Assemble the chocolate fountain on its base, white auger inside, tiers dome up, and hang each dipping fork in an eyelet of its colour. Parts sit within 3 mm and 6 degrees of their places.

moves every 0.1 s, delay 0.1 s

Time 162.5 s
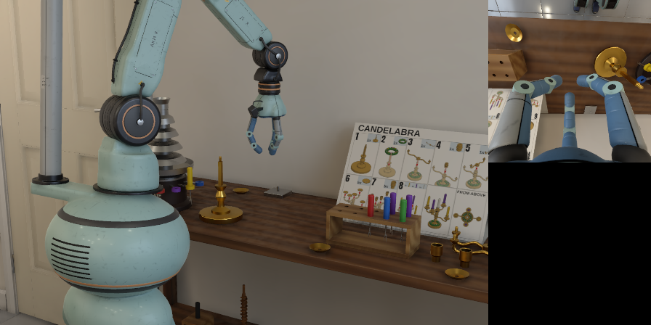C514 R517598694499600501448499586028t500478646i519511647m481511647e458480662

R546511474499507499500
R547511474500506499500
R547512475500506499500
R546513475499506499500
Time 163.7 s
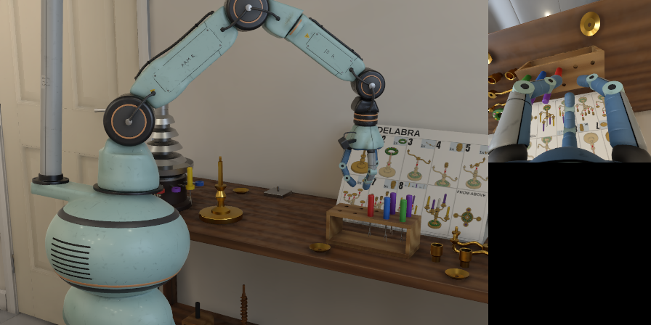C514 R576613662499600501472499596028t500478646i519511647m481511647e502506656

R510504496500501499500
hold
hold
hold
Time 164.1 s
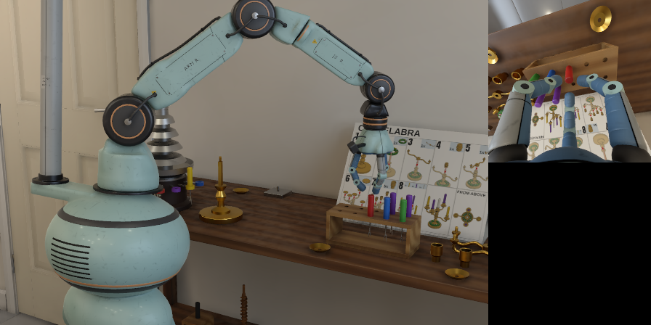C514 R582615659500600500474500597028t500478646i519511647m481511647e506510655

hold
hold
R500502500
R500505500t500505500i495497500m506497500
R500510500t500503500i498499499m502499499
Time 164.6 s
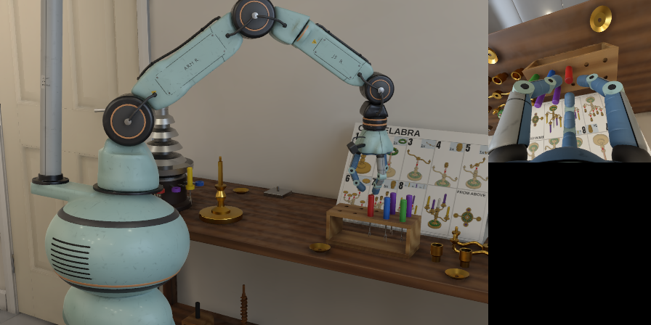C514 R581615659500600500474500597027t500478646i519511647m481511647e506510655

R500514500t500506498i492495496m508495496
R500511500t500504500i496497500m505497500
R500506500i498499501m502499501
R500503500t500500501i502501502m501499502
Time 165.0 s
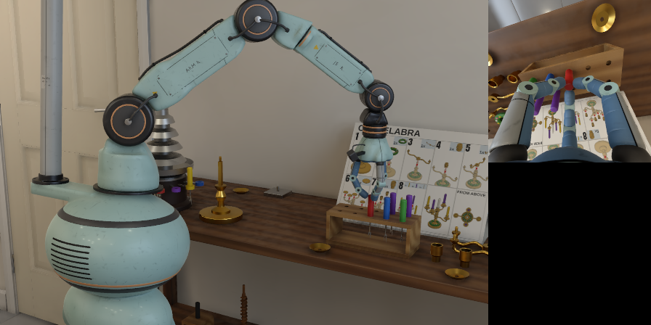C514 R582620659500600500474500597014t500484646i513507645m488507646e507512655

Rt500501499i498499499m502499499
Rt500507497i491495495m509495495
Rt500512494i485491491m515491490
Rt500509496i489493494m512493493
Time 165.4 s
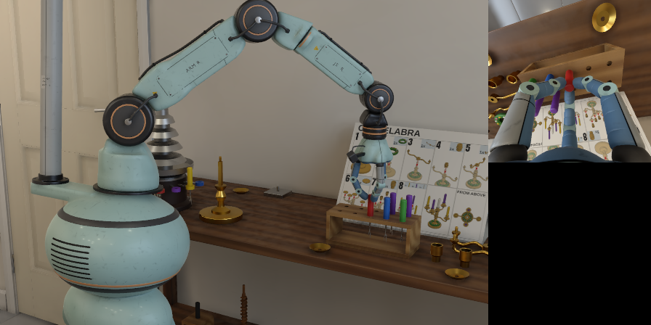C514 R582620659500600500474500597011t500486646i512507645m489506646e507513655

R500497500
R500492500i489493494
R500479500t500509495
R499466500i488493493m512493493
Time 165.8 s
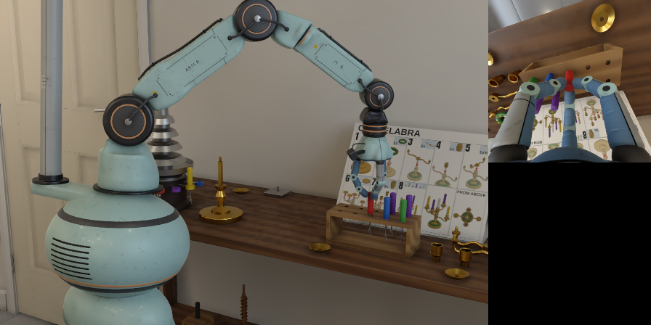C514 R581619659500600500474500597010t500486645i511507645m489506645e507512655

R496456501
R491451504t500510495m513493492
R477457510500501501500i487492492
R463467517500502501500t500511494i485491491m515491491
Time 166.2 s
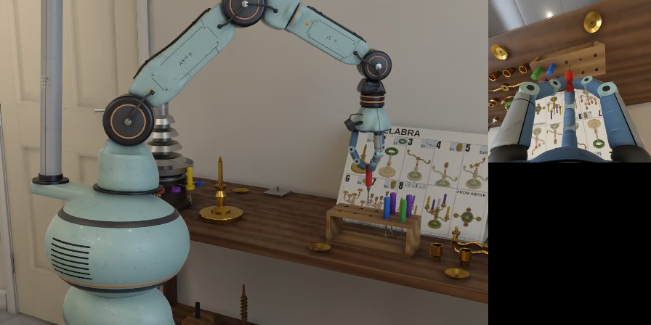C514 R578598661500600500474500597010t500486645i511507645m489506645e500504655

R455478521500502500500t500512494i484491490m515491490
R451486523500502500500
R450493523500502501500
R450496523500502501500
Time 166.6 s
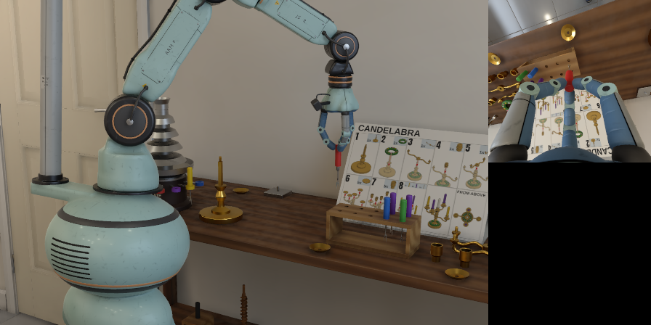C514 R558590670501600500478500597010t500486645i511507645m490506645e483491658

R449498523500503501500
R449500523500503501500
R449501523500502501500
R450502522500502501500
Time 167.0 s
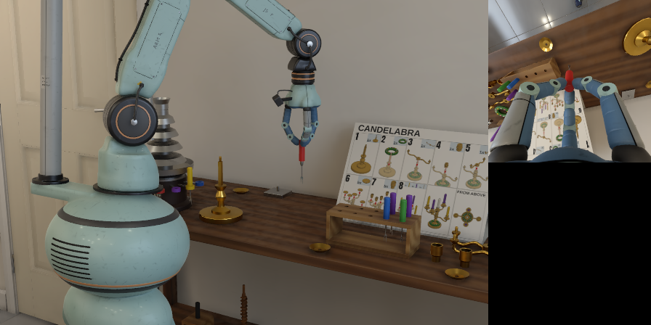C514 R536589680501600500481500598010t500486645i511507645m490506645e466482659

R449503523500503501500
R450504523500503501500
R450505523501502501500
R450506523501503501500
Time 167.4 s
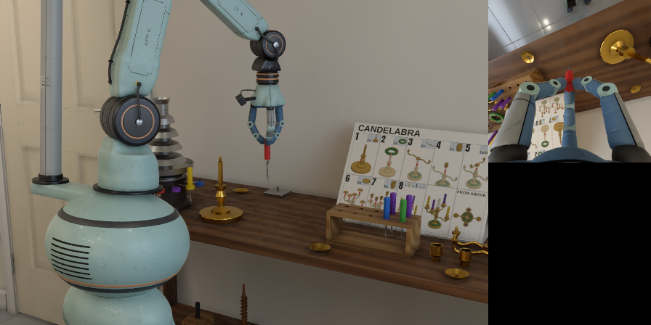C514 R513591690501600500485501599010t500486645i511507645m490506645e452478658

R451506522500503501500
R450506523500502501500
R450507523501502501500
R450507523501503501500i485490491
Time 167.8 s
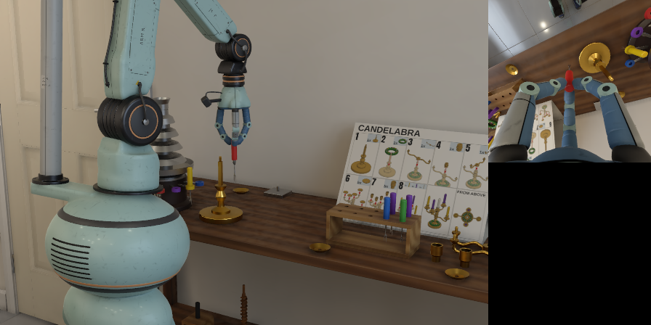C514 R491593700501600500489500599010t500486645i511507645m490506645e442476655

R450507523500503501500
R450507523500502501500
R450508524501502501500
R450509524501502501500
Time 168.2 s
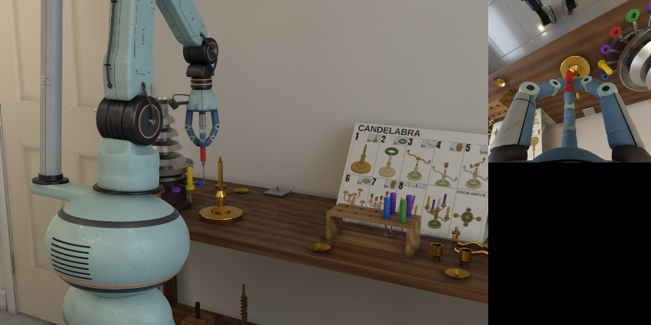C514 R469597710501600500493500600010t500486645i511507645m490506645e439476653

R451509523500502501500
R452508523500502501500
R457507521
R464507517501501502500
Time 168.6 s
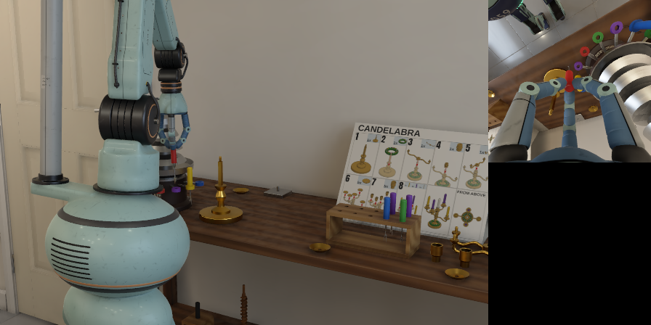C514 R448600719501600500496501600010t500486645i511507645m490506645e439476658

R478505511
R489502506
R496500503
hold
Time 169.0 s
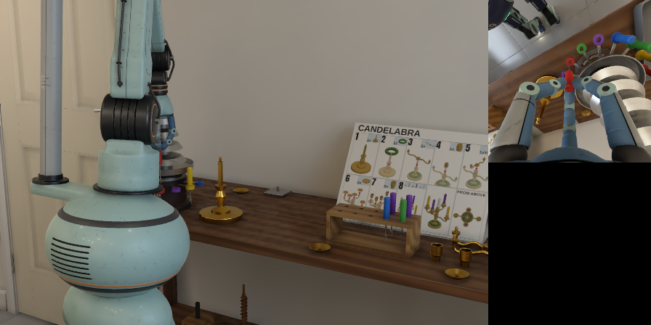C514 R439602723500600500497500600010t500486645i511507645m490506645e439477662

hold
hold
Ri485490490m515492491
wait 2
R500503500
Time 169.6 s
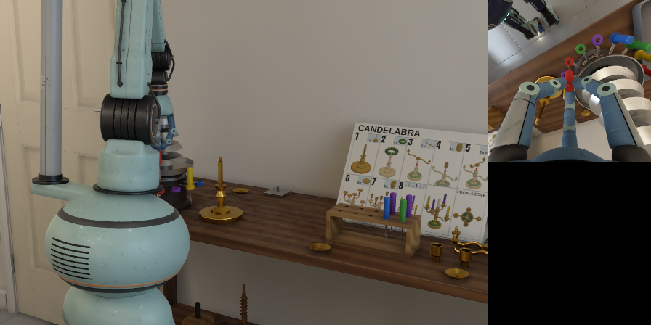C514 R439602724499600500497500600010t500486645i511506645m490506645e439477663

R499506500
R499510500
R499514501
R500522501
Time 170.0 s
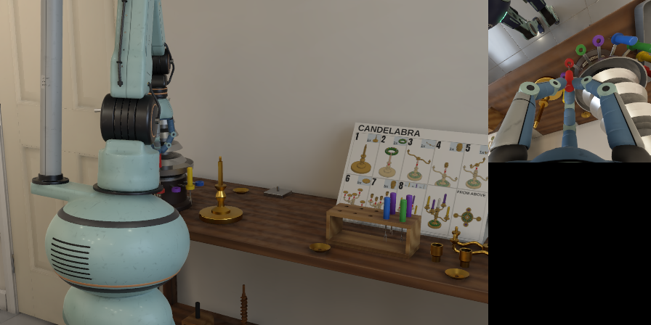C514 R439605724499600500497500600010t500486645i511506645m490506645e439478665

R501528501499500500500
R501528500499500501500
R501525500
R501518500
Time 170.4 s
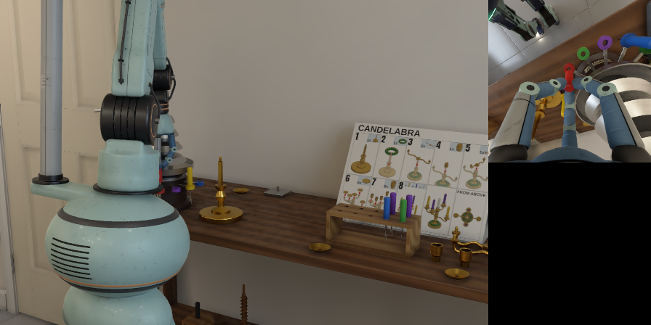C514 R439616724499600499497501600010t500486645i511506645m490506645e439481676

R500510500
R500504500
Rt500513493m514492492
hold
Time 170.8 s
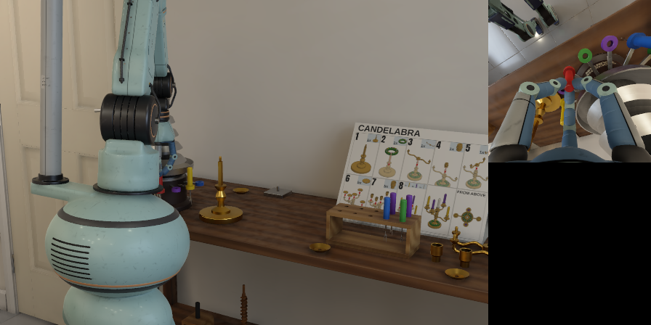C514 R439621724498600499497501600010t500486645i511506645m490506645e440483681

hold
Rt500507497i492495496m507496496
Rt500499500i499500500m501500500
Rt500498500i502501500m498501500
Rt500497500i503502500m497502500
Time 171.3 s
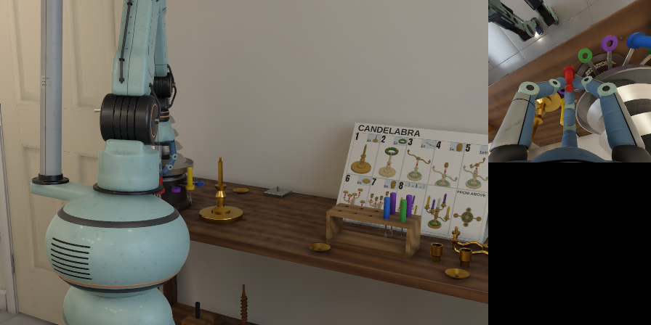C514 R439621724499600499497501600012t500485646i512507646m489506646e440483681

hold
hold
Rt500499500i502501500m497502500
Rt500498501i503501501m497502501
Rt500498501m497502501
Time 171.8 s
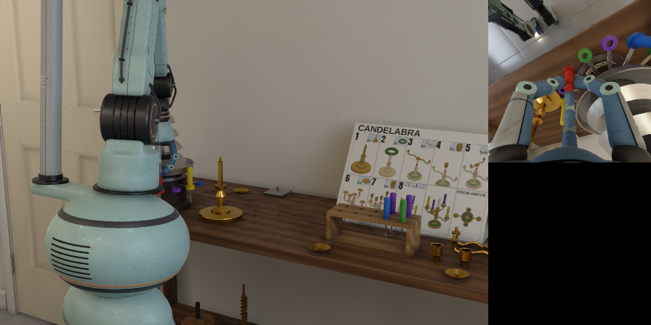C514 R439621724499600499497501600018t500482645i515509646m486508646e440483681

R500499500t500498501i502501501
R500498500
R500495500
R503487499t500498500i502501500m498501500
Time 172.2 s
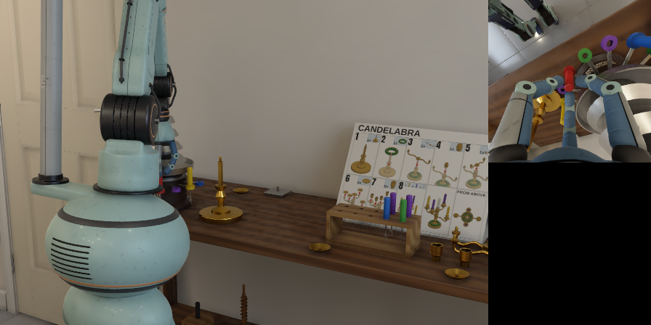C514 R439621724499600499497501600023t500480647i517510646m483510646e440483681

R508476496
R518471491
R532471485500499500500
R543478481
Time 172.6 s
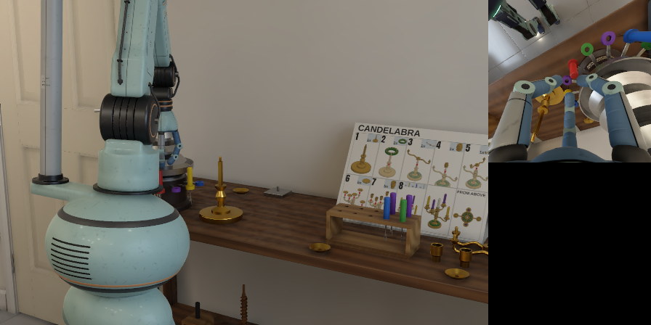C514 R442613723498600500497500600027t500479647i519511647m482511646e440479670

R548485479499499500500
R549491478499498499500
R550495478
R550497479500499499500
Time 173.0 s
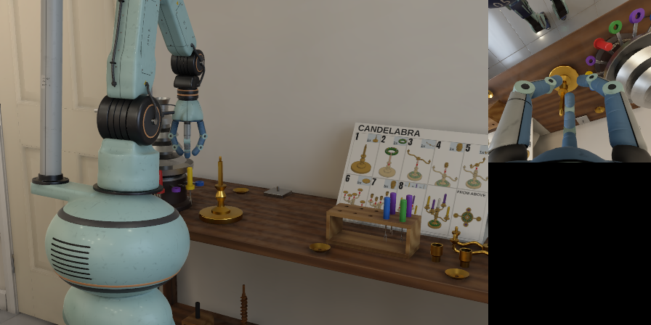C514 R463604713498600500494500600027t500478647i519511647m481511646e442477660

R551499479500498499500
R552501479
R552502479499498499500
R551502480
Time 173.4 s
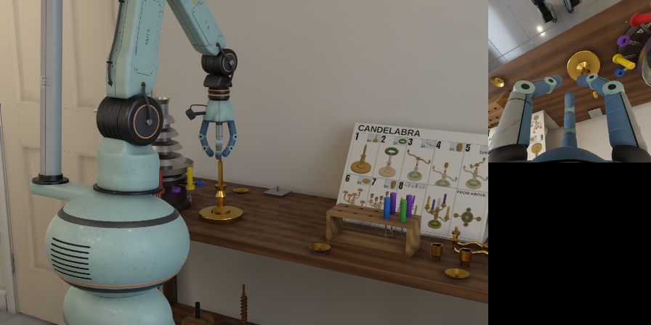C514 R483603705498600500492499600027t500478647i519511647m481511646e446477660

R552503480499498499500
R552504480
R552505480500499499500
R552506480500498498500
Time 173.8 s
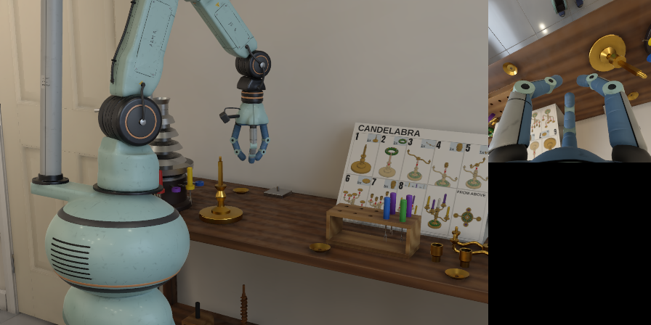C514 R508604695498600500489500599027t500478647i519511647m481511646e457480663

R552506480
R553506481500498499500
R552507481
R552507481499498499500
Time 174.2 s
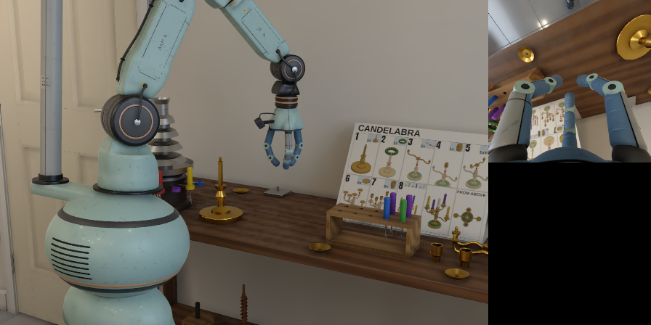C514 R531606686499600500487499599027t500478647i519511647m481511646e471485664

R551507482
R551507482500499499500
R552507482500499499500
R552507482500498499500
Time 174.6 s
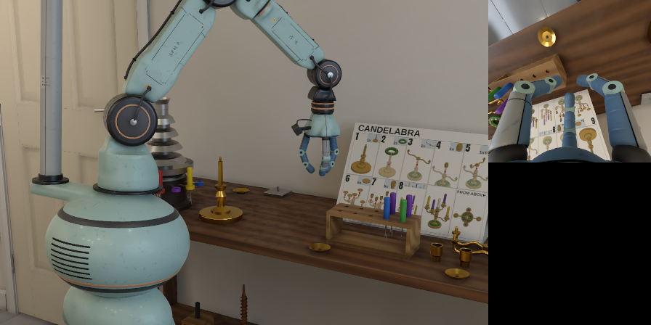C514 R554608678499600500484500599027t500478647i519511647m481511646e486494663

R552508482
R552508482500499499500
R552508483500499499500
R547507485500499499500
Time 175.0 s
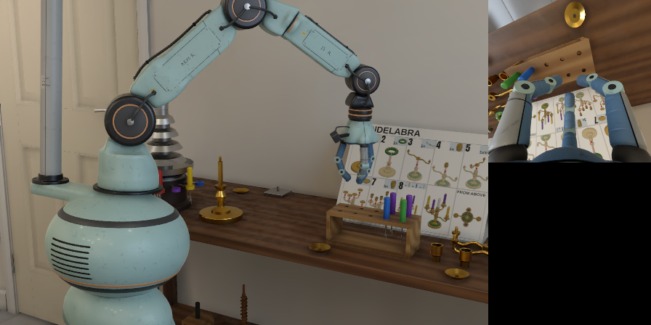C514 R577611670499600500482500598027t500478647i519511647m481511646e502507660

R541507487
R530505491500499499500
R516503495
R507501498
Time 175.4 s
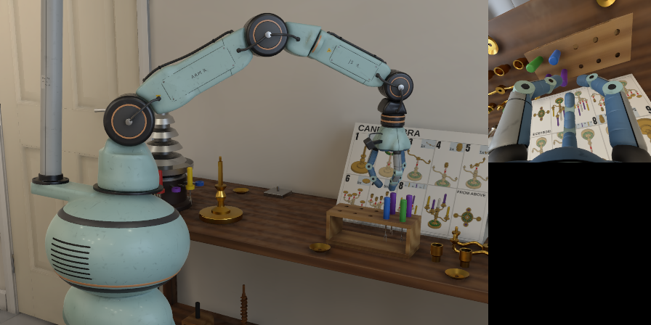C514 R593614665499600500481500598027t500478647i519511647m481511646e514522657

hold
R500500500500500499500
hold
hold
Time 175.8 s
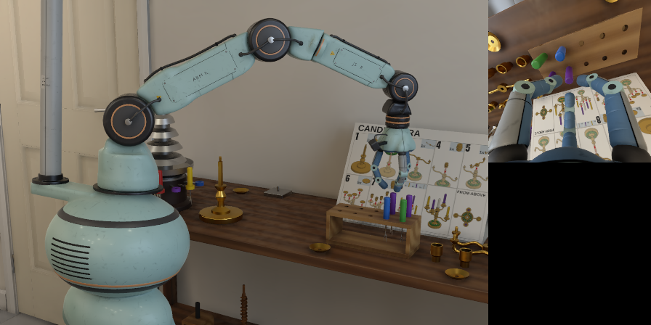C514 R596614664500600500481500598027t500478647i519511647m481511646e514524656

hold
R500502500
R501505500t500506500i495497500m505497500
R501511501t500503500i498499500m502499500
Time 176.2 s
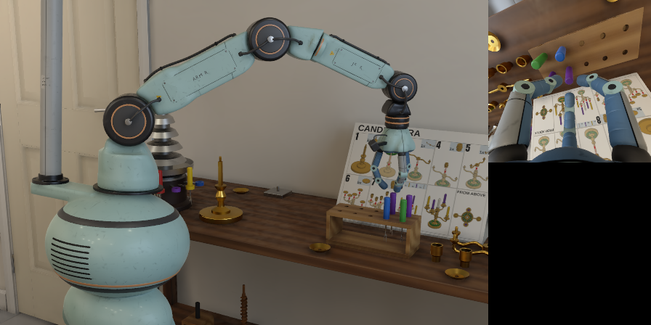C514 R596615664500600500481500598027t500479647i519511647m481511646e514524656

R501515501t500506498i492495497m508495497
R501512500t500505500i496498500m504498500
R500507500
Rt500498501i502501501m502499501
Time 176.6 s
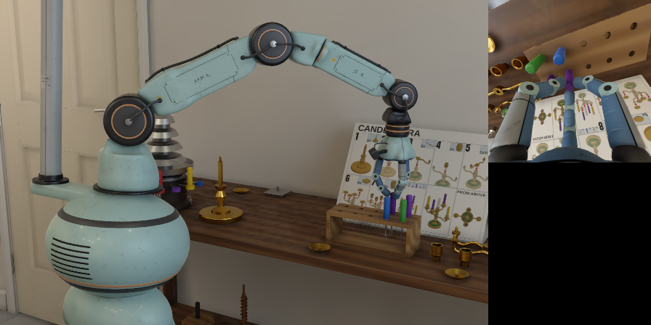C514 R597620664500600500481500598014t500485646i513507645m487507645e516526657

Rt500499500i499500500
Rt500506497i492495496m507496496
Rt500513494i485491491m513492491
Rt500516492i481489488m517490488
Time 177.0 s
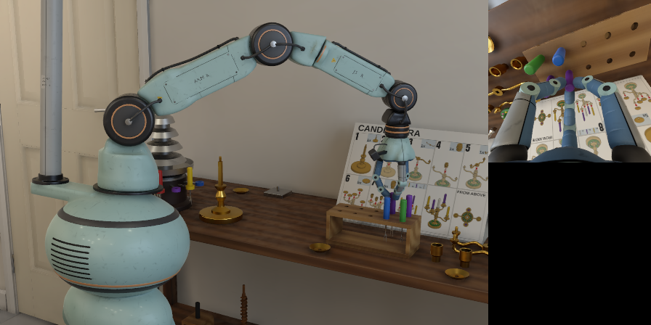C514 R596621664500600500481500598011t500486646i512507646m489506646e516527657

R500497500t500514493i482490489m516491490
R500492500
R500480500
R500468500
